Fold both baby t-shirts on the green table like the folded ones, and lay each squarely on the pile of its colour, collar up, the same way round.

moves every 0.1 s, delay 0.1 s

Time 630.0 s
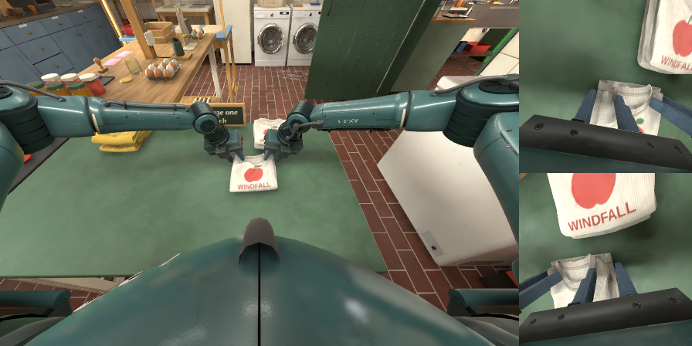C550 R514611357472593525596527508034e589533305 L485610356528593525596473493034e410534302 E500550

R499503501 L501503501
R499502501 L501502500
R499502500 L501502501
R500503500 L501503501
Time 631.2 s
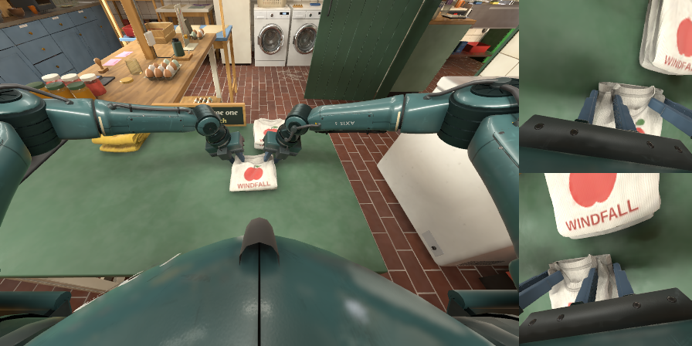C550 R513613358472593525596527508023e588534306 L486612356528593525596473492023e412535303 E500550

hold
L500502501
R500503501500500500495 L500502501500500500495
hold
L500502500
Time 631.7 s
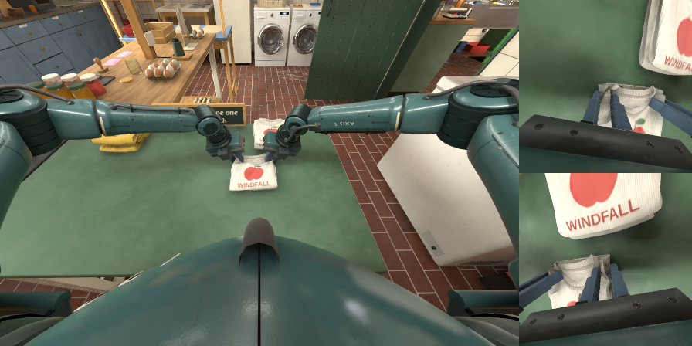C550 R513613358472593525596527508019e588534306 L486612356528593525596473492018e412535303 E500550

hold
R501503501500501499494 L500503501500499500495
R500504501
R501504500
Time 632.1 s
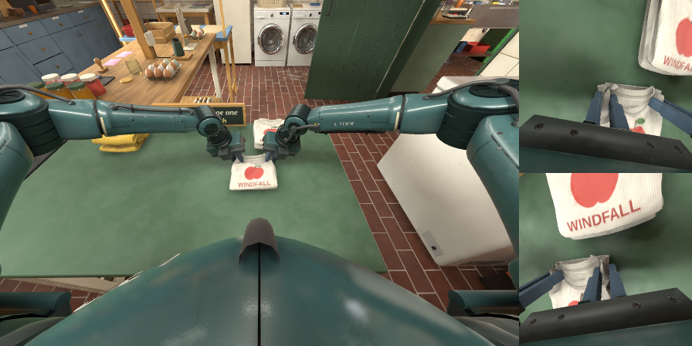C550 R513613358472593525596527507014e587534306 L486612357528593526596473493014e412536303 E500550

L499503500
R501504500499500499495 L499503500499500500495
hold
R501504501500500499496 L499504501500500501497
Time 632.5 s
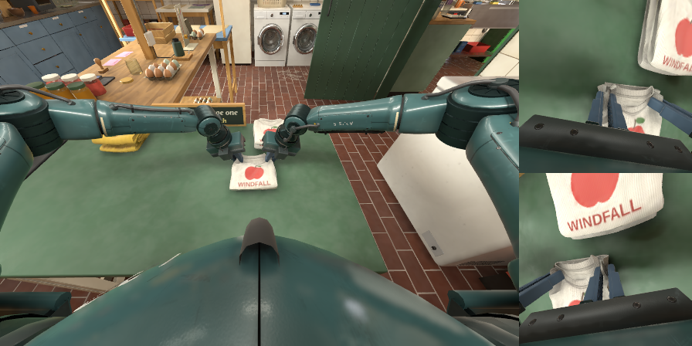C550 R512613358472593525596527507011e587534306 L486612357529592525596472493010e412536303 E500550

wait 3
R502505500
hold
hold
R502504500
hold
hold
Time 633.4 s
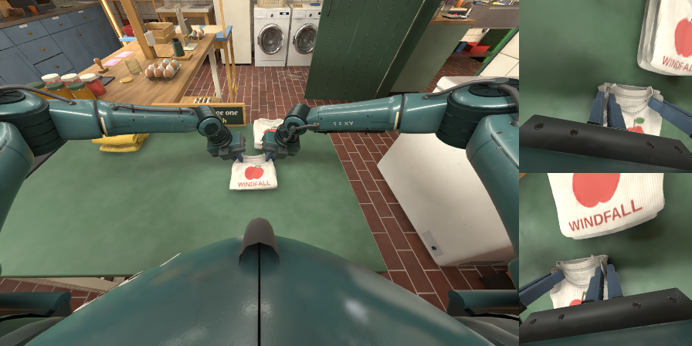C550 R512612358472593525596527507008e587534306 L486612357528592526596473493007e412536303 E500550

hold
hold
hold
hold
R502505500
hold
hold
hold
hold
hold
R502504500
hold
hold
R502505500
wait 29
L499505500
hold
L499504500
hold
hold
R502501500 L498500500499500500500
R503496499499499500500 L498496499
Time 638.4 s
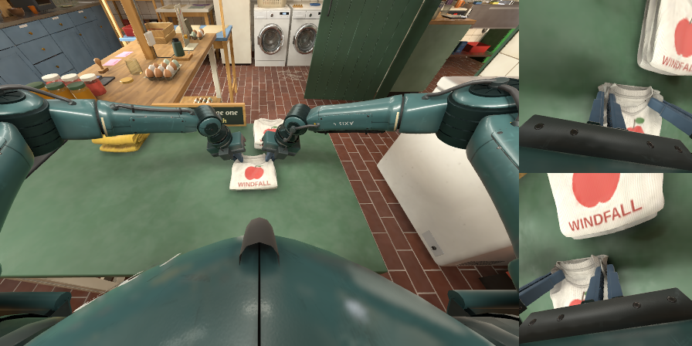C550 R512612358472593525596527507008e587534306 L486612356529592525596472493007e412535303 E500550

R505490499500499501500 L499489499500501499500
R507485500501499502500 L501484500501501498500
R510483500502500502500 L506483500502500498500
R513485501502500502500 L512485501502500498500
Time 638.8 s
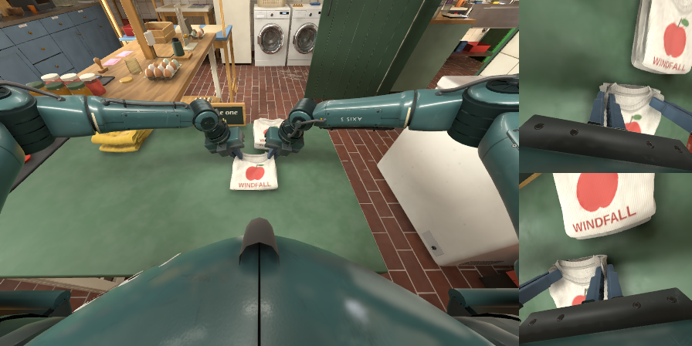C550 R515606357469592526595530509007e592532304 L487606356531591526595470492006e410533302 E500550

R516487502502499502500 L515487502502501499500
R517488502502499502500 L515488502502501499500
R517489503503499501500 L515489503503501498500
R517490505503499501500 L516490505503500498500
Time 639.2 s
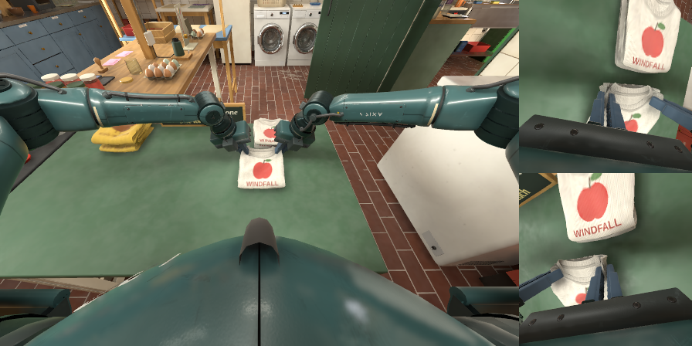C550 R522601358466590529594532511007e599530300 L494601357534590529594468490006e413532304 E500550

R517491507503499502500 L516491507503500498500e510494504
R516491508503500502500 L516491508503501499500
R515491510503500501500 L514491510503501499500
R512492512503499501500 L511491513503500498500
